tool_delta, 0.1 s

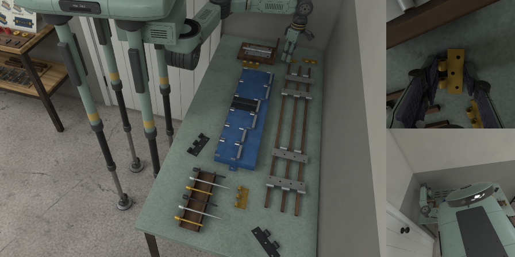R 464 849 1235, -5 100 -5, 64 7 77, 36. Base. Camera 869, 0 75 67, 100 0 0

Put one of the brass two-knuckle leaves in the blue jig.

R500499488500500500493
